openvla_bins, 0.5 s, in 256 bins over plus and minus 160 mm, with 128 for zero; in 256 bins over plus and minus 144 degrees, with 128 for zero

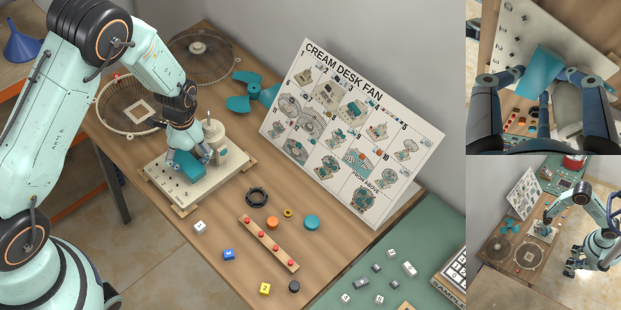R -111 8 1350, 6 59 81, 75 -56 35, 51, tips 0 -41 147, 26 16 146, -25 16 146. Base. Camera 1168, 0 -58 -81

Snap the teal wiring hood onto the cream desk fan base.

128 128 129 128 128 128 64 128 128 128 128 128 128 128 128 128 128 128 128
